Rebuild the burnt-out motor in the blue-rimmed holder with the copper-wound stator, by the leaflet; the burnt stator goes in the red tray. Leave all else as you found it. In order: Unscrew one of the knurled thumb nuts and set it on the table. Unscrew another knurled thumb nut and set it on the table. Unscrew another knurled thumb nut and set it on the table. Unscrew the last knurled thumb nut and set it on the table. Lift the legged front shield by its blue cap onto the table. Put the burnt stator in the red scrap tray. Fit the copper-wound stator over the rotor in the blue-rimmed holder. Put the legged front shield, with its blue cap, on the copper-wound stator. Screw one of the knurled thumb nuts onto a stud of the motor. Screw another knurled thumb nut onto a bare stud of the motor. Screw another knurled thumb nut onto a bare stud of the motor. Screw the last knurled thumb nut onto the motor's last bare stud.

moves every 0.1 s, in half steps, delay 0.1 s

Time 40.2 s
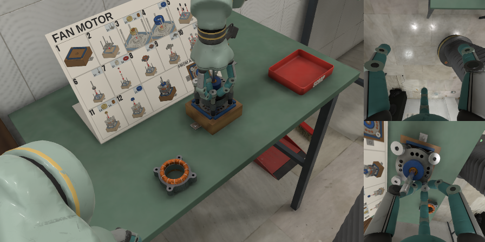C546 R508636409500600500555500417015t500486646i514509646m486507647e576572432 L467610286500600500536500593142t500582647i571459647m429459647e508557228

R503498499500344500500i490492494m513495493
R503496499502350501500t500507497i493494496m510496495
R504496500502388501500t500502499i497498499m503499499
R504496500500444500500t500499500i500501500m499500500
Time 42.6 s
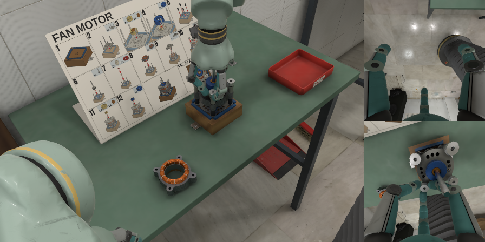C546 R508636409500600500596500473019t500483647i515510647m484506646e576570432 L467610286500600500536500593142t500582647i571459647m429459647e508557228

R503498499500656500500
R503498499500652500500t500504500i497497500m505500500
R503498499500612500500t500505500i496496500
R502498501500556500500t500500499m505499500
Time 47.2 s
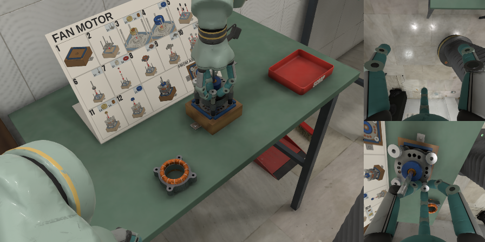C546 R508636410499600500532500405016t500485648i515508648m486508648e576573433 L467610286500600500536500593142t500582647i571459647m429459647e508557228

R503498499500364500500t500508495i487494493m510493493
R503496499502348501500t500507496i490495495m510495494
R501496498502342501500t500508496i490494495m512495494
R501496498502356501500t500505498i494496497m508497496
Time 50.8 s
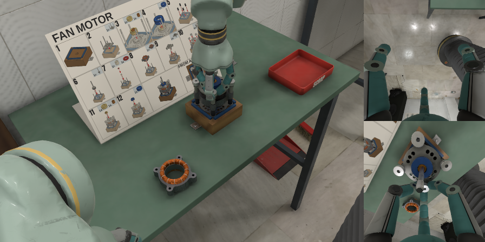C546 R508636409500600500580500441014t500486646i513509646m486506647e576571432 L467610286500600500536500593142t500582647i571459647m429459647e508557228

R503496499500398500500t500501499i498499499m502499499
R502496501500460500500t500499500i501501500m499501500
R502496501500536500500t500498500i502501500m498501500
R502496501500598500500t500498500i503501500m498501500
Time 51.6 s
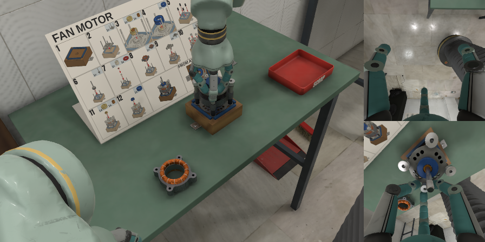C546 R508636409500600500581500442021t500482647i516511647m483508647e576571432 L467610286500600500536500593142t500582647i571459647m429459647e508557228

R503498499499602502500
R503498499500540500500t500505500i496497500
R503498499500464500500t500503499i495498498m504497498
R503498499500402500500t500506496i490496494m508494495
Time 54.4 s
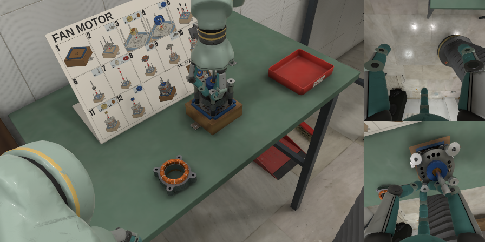C546 R508636409500600500600500495014t500486646i512510646m486505647e576569432 L467610285500600500536500593142t500582647i571459647m429459647e508557228

R503496499500498500500
Rm511498495
hold
Rt500504498i495495497m507498497
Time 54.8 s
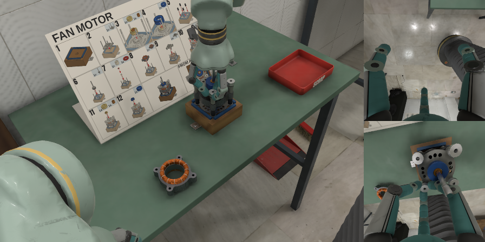C546 R508636409500600500600500496014t500485646i513509646m486506647e575569432 L467610285500600500536500593142t500582647i571459647m429459647e508557228

Rt500501499i499499499m502499499
R503496502500512500500t500499500i501501500m499500500
R503496502500550500500t500498500i502501500m498501500
R504498500500592500500t500498500i502501500m498501500
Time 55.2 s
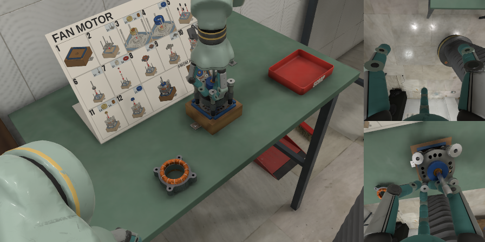C546 R508636409500600500600500495017t500484647i514510646m485506647e575569432 L467610286500600500536500593142t500582647i571459647m429459647e508557228

R503498499500626500500i501501500
R503498499500644500500
R503498499500654500500i499500500
R503498499500644500500t500505500i497496500m507498499
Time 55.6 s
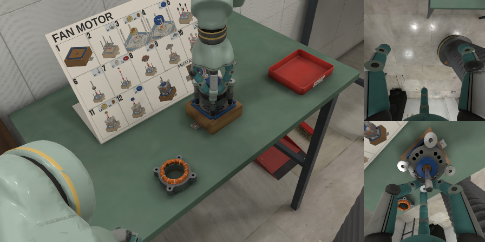C546 R508636409500600500581500441021t500482647i515511646m483507647e576571432 L467610286500600500536500593142t500582647i571459647m429459647e508557228

R503498499500602500500
R503498499500540500500t500505500i496497500m504500499
R503498499500464500500t500502498i495498497m505497497
R503498499500402500500t500506496i490496494m509493494
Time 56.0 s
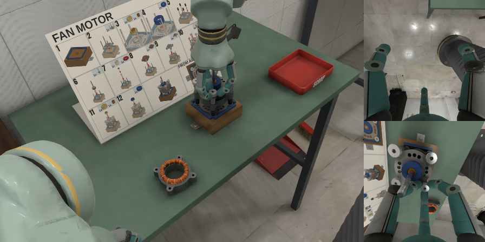C546 R508636409500600500533500406016t500485647i515508648m486508648e576573433 L467610285500600500536500593142t500582647i571459647m429459647e508557228

R503498499500364500500t500507496i489495494m511492494
R503496499502348501500i491495496m510495495
R503496499502342501500i491494495m512495494
R503496499502356501500t500505498i494496497m508497496
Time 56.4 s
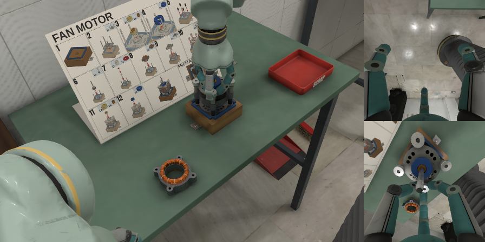C546 R508636410500600500586500450014t500485646i513509646m486506647e576570432 L467610286500600500536500593142t500582647i571459647m429459647e508557228

R503496499500398500500t500501499i499499499m502499499
R503496499500460500500t500499500i501501500m499501500
R503496499500536500500t500498500i502501500m498501500
R503498499499598502500m499501500
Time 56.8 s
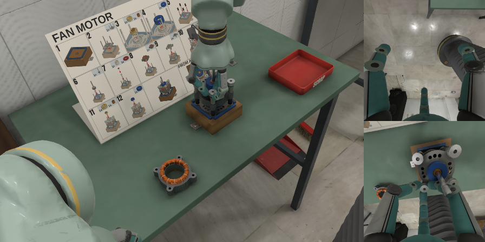C546 R508636409500600500600500497018t500484647i514510646m484506647e576569432 L467610286500600500536500593142t500582647i571459647m429459647e508557228

R503498499497636501500
R503498499497652501500
R503498499498658499500m499501500
R503498499500644500500t500505500i497497500m506499499
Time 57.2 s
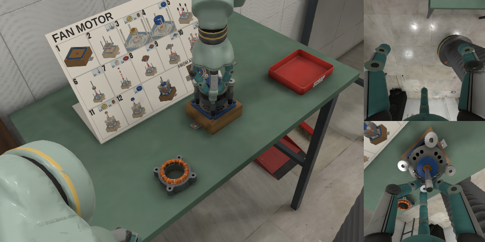C546 R508636409499600500581500442019t500483646i515510646m483507647e576571432 L467610286500600500536500593142t500582647i571459647m429459647e508557228

R503498499500602500500
R503498499500540500500t500505500i501500500
R503498499500464500500t500502498i496498497m504497497
R503498499500402500500t500506496i490496495m508494495
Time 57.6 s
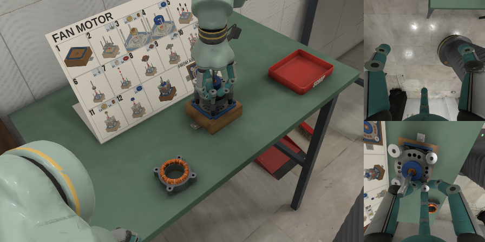C546 R508636409499600500532500405016t500485647i515508647m486508647e576573433 L467610286500600500536500593142t500582647i571459647m429459647e508557228

R503498499500364500500t500508495i487494493m511492493
R503496499502348501500i490494495m511494494
R503496499502342501500t500508496i490492494m513494493
R501496498502354501500t500506498i493495497m509496496
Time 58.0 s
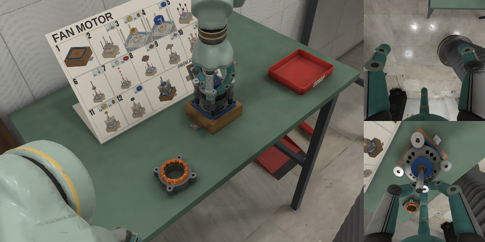C546 R508636410499600500586500450014t500486646i513509646m485506646e576570432 L467610286500600500536500593142t500582647i571459647m429459647e508557228

R503496499500398500500t500501499i498499499m502499499
R503496499500460500500t500499500i501501500m499501500
R503496499500538500500t500498500m499501500
R503498499500598500500i501500500
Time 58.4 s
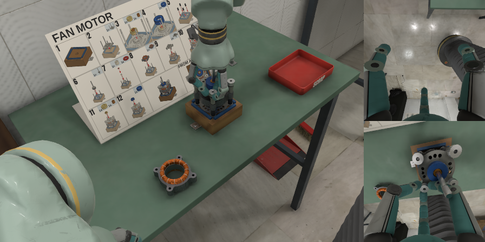C546 R508636409500600500600500499017t500484646i513510646m484507647e576569432 L467610286500600500536500593142t500582647i571459647m429459647e508557228

R503498499500636500500
R503498499500652500500
R503498499500658500500
R503498499500644500500t500505500i498497501m505499500
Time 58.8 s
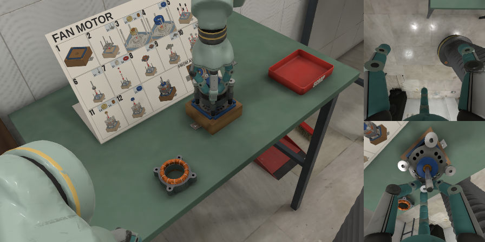C546 R508636409500600500581500442019t500483646i514510646m484508647e576571432 L467610286500600500536500593142t500582647i571459647m429459647e508557228

R503498499500602500500i501499501
R503498499500540500500t500501500i500499500m502500500
R503498499500464500500t500503498i494497497m505496497
R503498499500402500500t500507496i489495494m509493494
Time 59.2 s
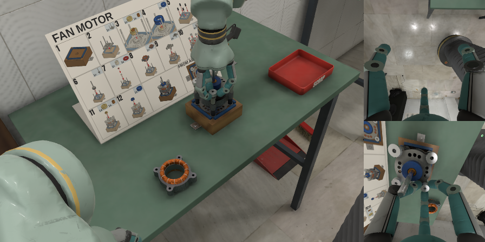C546 R508636409499600500532500405017t500485647i516509647m486509648e576573433 L467610286500600500536500593142t500582647i571459647m429459647e508557228

R503496499500364500500t500509495i487493493m512492493
R503496499500348500500m512494493
R503496499500342500500
R503496499502356501500t500505498i493495497m508496496
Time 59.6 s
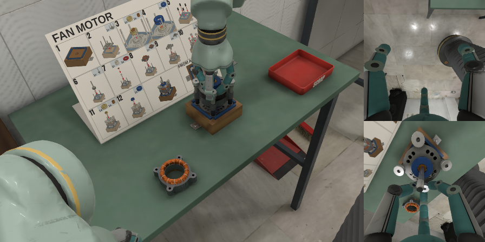C546 R508636409500600500580500441014t500486646i513509646m486506646e575571432 L467610286500600500536500593142t500582647i571459647m429459647e508557228

R503496502501398503500t500501499i498499499m502499499
R503496502499460502500t500499500i501501500m499501500
R502496501500536500500t500498500i502501500m499501500
R503496499500598500500
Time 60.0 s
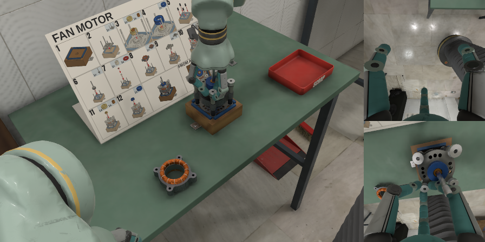C546 R508636409499600500600501497017t500484646i513510646m484507647e576569432 L467610285500600500536500593142t500582647i571459647m429459647e508557228

R503498499500636500500
R503498499498652499500i500499500
R503498499498658499500i499499500
R503498499500644500500t500504501i497496501m505499500
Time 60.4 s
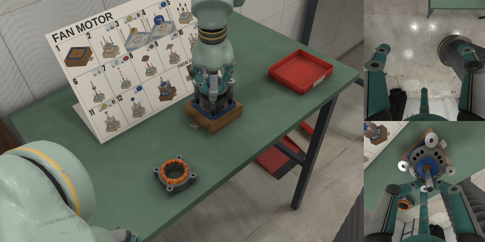C546 R508636409499600500581500442019t500483646i515511646m484507647e576571432 L467610286500600500536500593142t500582647i571459647m429459647e508557228

R503498499500602500500
R503498499500540500500t500502500i500499500m503500500
R503498499500464500500t500503498i494498497m504497497
R503500499500402500500t500507495i489495493m509494494
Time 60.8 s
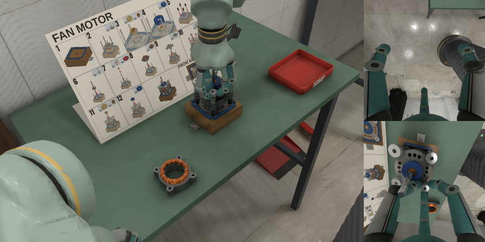C546 R508636410499600500533500406016t500485647i515508648m486508648e576573433 L467610286500600500536500593142t500582647i571459647m429459647e508557228

R503498499500364500500t500510494i486493492m512492492
R503498499502348501500t500508496i489493494m511495494
R503496499502342501500t500508496i489492494m513495494
R503496499502356501500t500505498i493494496m509497496
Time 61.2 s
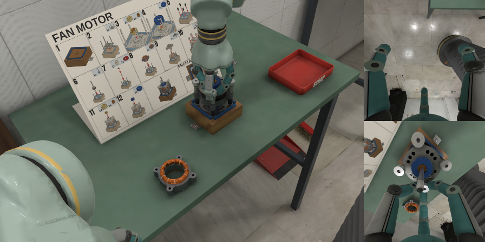C546 R508636409500600500580500441014t500486646i512509646m486506646e576571432 L467610286500600500536500593142t500582647i571459647m429459647e508557228

R503496499500398500500t500501499i498499499m502499499
R503496499500460500500t500499500i501501500m499500500
R503496499499536502500t500498500i502501500m499501500
R503496499500598500500
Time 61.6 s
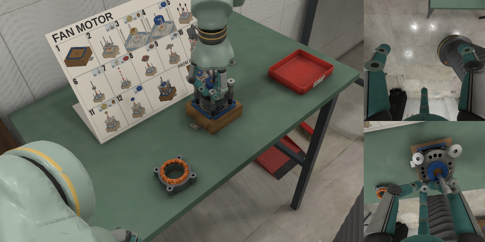C546 R508636409500600500600500498016t500485646i513510646m484506647e575569432 L467610285500600500536500593142t500582647i571459647m429459647e508557228

R504496500500636500500
R503498499498652499500
R503498499498658499500
R502498501499644502500t500504500i497496500m501502500
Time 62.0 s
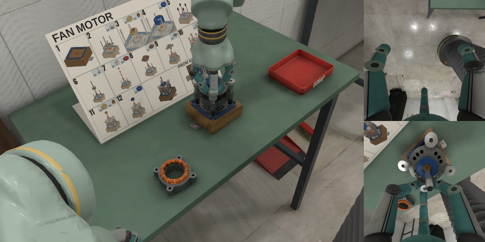C546 R508636409500600500581500442019t500483646i515510646m484507647e576571432 L467610286500600500536500593142t500582647i571459647m429459647e508557228

R503498499500602500500
R503498499500542500500t500499500i500499500m501501500
R503498499500466500500t500502498i495498497m505497498
R503498499500406500500t500507496i490496494m510494495
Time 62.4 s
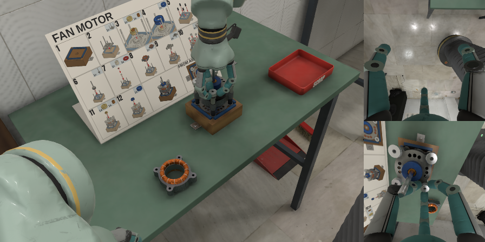C546 R508636410499600500532500405017t500484647i515508647m485509647e576573433 L467610286500600500536500593142t500582647i571459647m429459647e508557228

R501496498502370501500t500509496i489495494m512494494
R501494498502356501500t500506498i493496497m509497496
R503492499502356501500t500506497i492494496m510496495
R503490499500370500500t500507497i491493495m511496495
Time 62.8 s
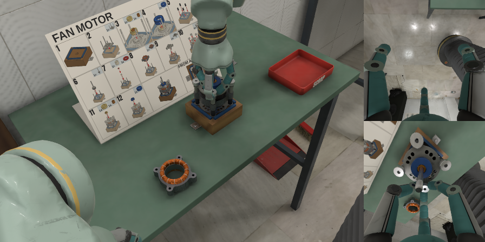C546 R508636410500600500584500446015t500485646i513509646m486507646e576570432 L467610286500600500536500593142t500582647i571459647m429459647e508557228

R503490499500412500500t500508496i490493494m512496494
R503492499500452500500
hold
hold
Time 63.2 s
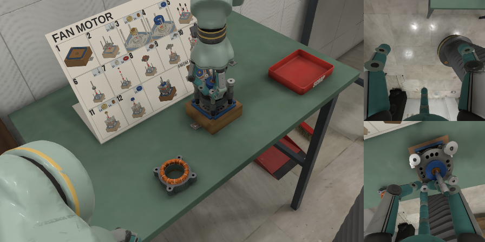C546 R508636410500600500600500491014t500485646i513509646m486507646e576569432 L467610286500600500536500593142t500582647i571459647m429459647e508557228

hold
hold
R503498499
hold
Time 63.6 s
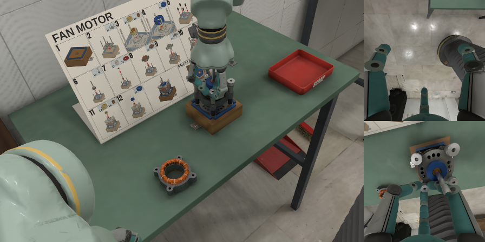C546 R508636410500600500600500493014t500485646i513509646m486507646e576569432 L467610286500600500536500593142t500582647i571459647m429459647e508557228

hold
hold
R503494499t500506497i493495496m510497495
R503494499500506500500t500502499i498498499m503499499
R503494499500538500500t500499500i501500500m499500500
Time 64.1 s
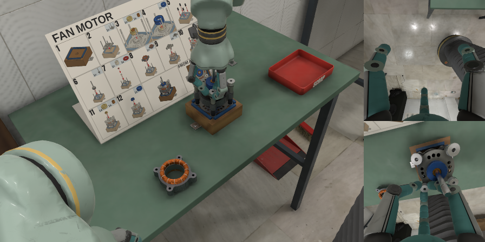C546 R508636409500600500600500492015t500485646i513509646m486507646e576569432 L467610286500600500536500593142t500582647i571459647m429459647e508557228

R504496500500576500500t500499500i501501500m499501500
R504498500500612500500
R503500499500636500500
R503500499500650500500
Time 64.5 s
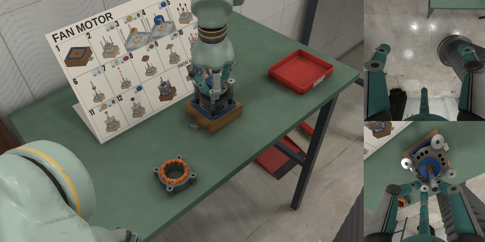C546 R508635410500600500588500453018t500484646i515509646m484509646e576570432 L467610286500600500536500593142t500582647i571459647m429459647e508557228

R503500499499650502500t500503501i498498501
R503500499500612500500i501499500m500501500
R503498499500556500500t500499500i500499500m501500500
R502496497500480500500t500502498i494497497m506497498
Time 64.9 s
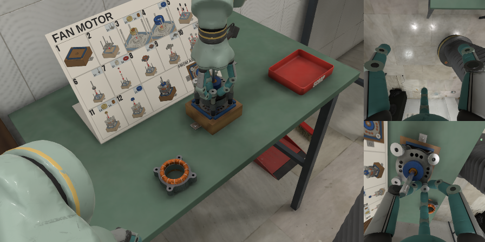C546 R508636410499600500534500406017t500485647i515508647m484509646e576573433 L467610286500600500536500593142t500582647i571459647m429459647e508557228

R502498497500416500500t500506497i491495496m509494496
R503496499500374500500t500503498i494497497m505497497
R503496499500356500500t500504498i494497497m506498497
R503494499500356500500t500505498i493496497m507498497
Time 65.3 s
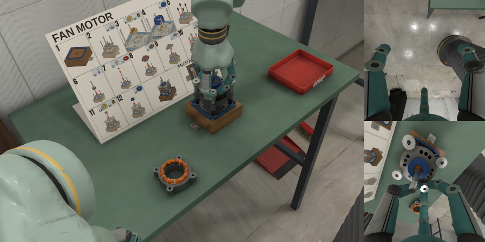C546 R508636410500600500569500428015t500485646i514508646m485507646e576572432 L467610286500600500536500593142t500582647i571459647m429459647e508557228

R503492499502366501500t500506497i493495496m509497496
R503490499502404501500t500507497i492495496m510496496
R503492499500444500500t500508496i491494494m511496494
Ri490494494m512495494
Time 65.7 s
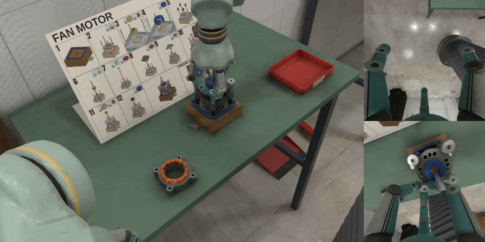C546 R508636410500600500599500487015t500486646i513507646m485507646e576569432 L467610286500600500536500593142t500582647i571459647m429459647e508557228

hold
Rm512496494
Ri491494495
R503496499
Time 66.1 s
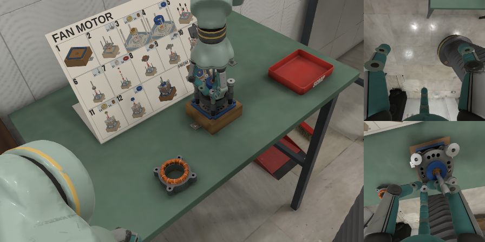C546 R508636410500600500600500493014t500486646i513507646m486507646e576569432 L467610286500600500536500593142t500582647i571459647m429459647e508557228

hold
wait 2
Rt500507497i492495496m510496495
R503494499500508500500t500503499i497498498m504498498
R503496499500538500500t500499500i501500500m499500500
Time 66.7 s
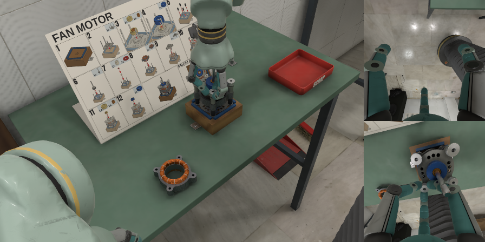C546 R508636410500600500600500492014t500486646i513507646m486508646e576569432 L467610286500600500536500593142t500582647i571459647m429459647e508557228

R503498499500574500500t500499500i501501500m499501500
R503498499500612500500
R503500499500638500500
R503500499500652500500
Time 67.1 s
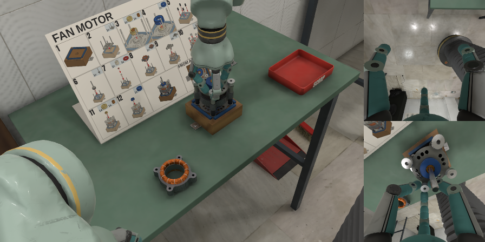C546 R508635410500600500588500453018t500484646i515508646m484509646e576570432 L467610286500600500536500593142t500582647i571459647m429459647e508557228

R503498499500650500500t500499500i497499500m503499500
R504498498500610500500i500501501m503498501
R504498498500556500500t500500501i499501500m500499500
R503498499500480500500t500504499i494498497m504497497
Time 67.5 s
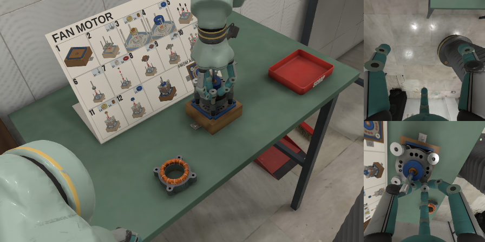C546 R508636409500600500535500406018t500483646i516508647m485509647e576573433 L467610286500600500536500593142t500582647i571459647m429459647e508557228

R503498499500416500500t500508497i490495495m509495495
R503496499500374500500t500506497i492495496m507496496
R503496499502356501500
R503494499502356501500t500506497i493494496m508496496
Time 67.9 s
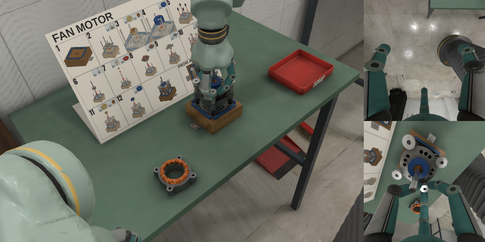C546 R508636409500600500569500428015t500485646i513509646m486508646e576572432 L467610286500600500536500593142t500582647i571459647m429459647e508557228

R503492499502366501500i492493495m510496495
R503490499500404500500t500508496i491493494m511495494
R503494499500444500500
Ri490494494
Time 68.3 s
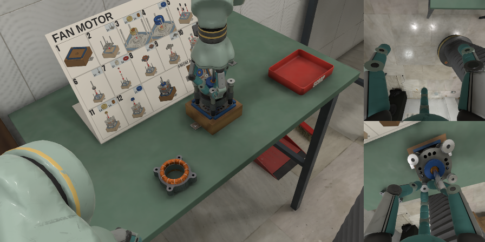C546 R508635409500600500599500489014t500486646i514508646m487508645e576568432 L467610286500600500536500593142t500582647i571459647m429459647e508557228

Rm509495495
hold
hold
R503484499
R503472499500502500500
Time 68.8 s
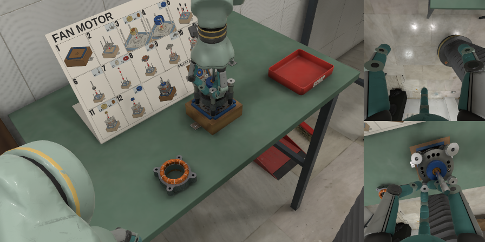C546 R508635409500600500600500493014t500486646i514508645m487508645e576568432 L467610286500600500536500593142t500582647i571459647m429459647e508557228

R506462499500508500500
R508462495500518500500
R514470490500540500500
R520480484500562500500
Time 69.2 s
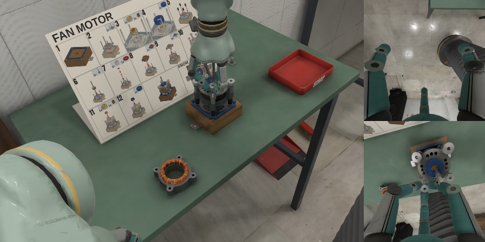C546 R509631409500600500599500489014t500486646i514508645m487508645e576566432 L467610286500600500536500593142t500582647i571459647m429459647e508557228

R524490480500580500500
R527496477498588499500
R527502477498592499500
R527506477500592500500
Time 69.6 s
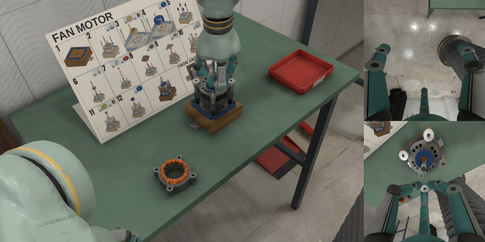C546 R512629406500600500585500448014t500486646i514508645m487508645e578566433 L467610286500600500536500593142t500582647i571459647m429459647e508557228

R527512477500594500500
R527516477500594500500
R527520477500594500500
R527526477500594500500
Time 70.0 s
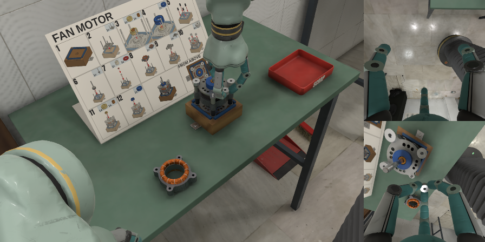C546 R515630403500600500554500416014t500486646i514508645m487508645e579569434 L467610286500600500536500593142t500582647i571459647m429459647e508557228

R528532475500594500500
R527540477498594499500
R527558477498592499500
R526576478500588500500
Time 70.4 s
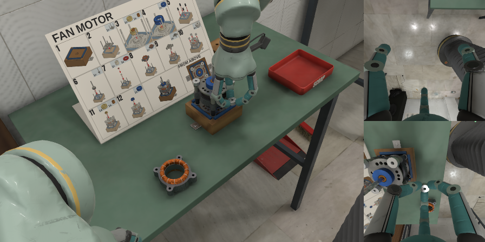C546 R519635399500600500505500400014t500486646i514508645m487508645e580574436 L467610286500600500536500593142t500582647i571459647m429459647e508557228

R522596481500572500500
R516608486500550500500
R510600492499528502500
R505584496
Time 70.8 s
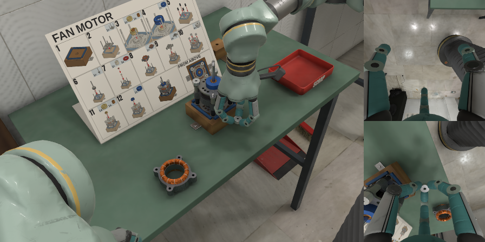C546 R523649396500600500464500407014t500486646i514508645m487508645e580585436 L467610286500600500536500593142t500582647i571459647m429459647e508557228

R504562498i489495495m508496496
R503544499500502500500
R503526499
R503512499
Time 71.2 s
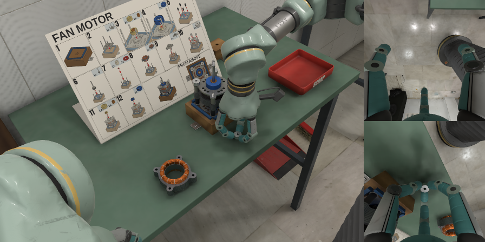C546 R523662396500600500459500409014t500486645i514508646m487508645e580593436 L467610286500600500536500593142t500582647i571459647m429459647e508557228

hold
hold
hold
hold
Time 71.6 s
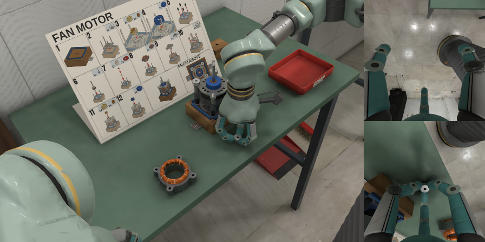C546 R523664396500600500459500409014t500486645i513508646m487508645e580594436 L467610286500600500536500593142t500582647i571459647m429459647e508557228

Rt500504498i495497497m505498498
Rt500499500i499500500m501500500
Rt500498500i501501500m499501500
Rt500497500i502501500m498501500
Ri502501500m498501500
